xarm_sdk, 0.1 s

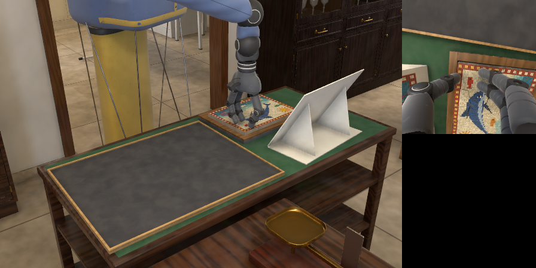R 760 -336 58, 0 0 -100, -97 25 0, 35, tips 0 -29 177, 15 28 178, -15 28 178. Camera 1422 -1536 710, -51 73 -46, 82 57 -2
arm.set_servo_cartesian([759.8, -336.0, 58.0, 179.9, -0.2, -104.4])
arm.set_gripper_position(195)
arm.move_thumb(0.0, -29.2, 176.8)
arm.move_index(15.2, 28.2, 177.9)
arm.move_middle(-15.2, 28.1, 178.1)

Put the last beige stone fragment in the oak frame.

arm.set_servo_cartesian([758.9, -333.4, 78.2, 179.9, -0.2, -104.4])
arm.set_gripper_position(297)
arm.move_thumb(0.0, -42.2, 176.8)
arm.move_index(15.2, 40.2, 177.9)
arm.move_middle(-15.2, 40.1, 178.1)
